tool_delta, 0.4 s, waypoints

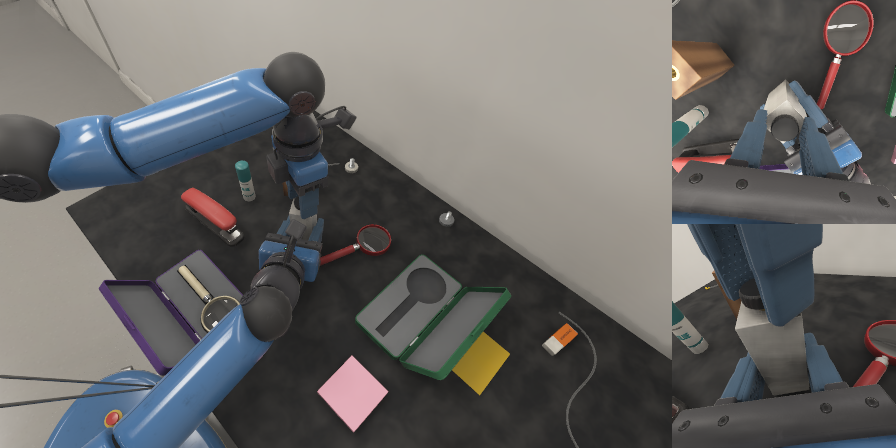R -41 583 409, 19 34 92, 98 0 -21, 44. L -43 505 405, 0 100 0, 48 0 -88, 38. Base. Camera 619, 2 82 58, 100 -3 0

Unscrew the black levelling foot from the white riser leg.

R499500500500500500490 L500500500500500502462 B500500500
